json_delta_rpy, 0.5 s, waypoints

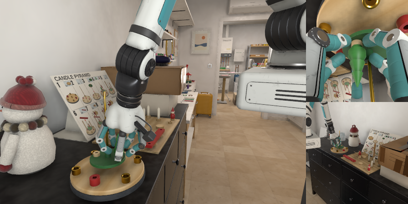R 444 270 1048, 32 -10 -94, 91 31 27, 40, tips 0 -28 146, 26 -9 146, 17 23 146, -17 23 146, -26 -9 146. Base. Camera 113 638 1291, 50 -84 -22, -86 -52 0

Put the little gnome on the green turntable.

{"arm": {"position": {"x": -0.3, "y": 0.2, "z": 21.7}, "grip": 0.27, "thumb": {"thumb_x": 0.0, "thumb_y": -1.6, "thumb_z": -0.2}, "index": {"index_x": 1.8, "index_y": 0.0, "index_z": 1.1}, "middle": {"middle_x": 0.3, "middle_y": 0.6, "middle_z": 1.0}, "ring": {"ring_x": -0.2, "ring_y": 0.5, "ring_z": 1.0}, "little": {"little_x": -2.7, "little_y": -1.0, "little_z": -0.1}}}
